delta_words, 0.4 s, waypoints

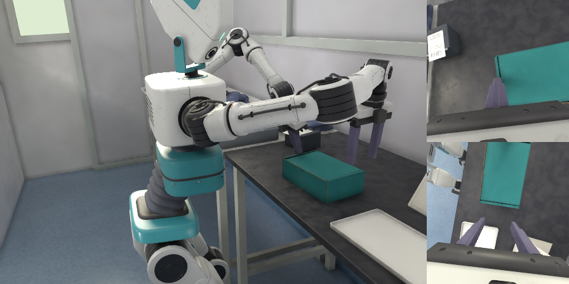R 422 412 999, -4 99 10, 90 0 43, 75. L 292 479 1255, 29 92 28, 42 14 -90, 0. Base. Camera 575, -2 32 95, 100 5 0

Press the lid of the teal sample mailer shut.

R right 0 tipaway 0 L down 11 open 1 B500500500
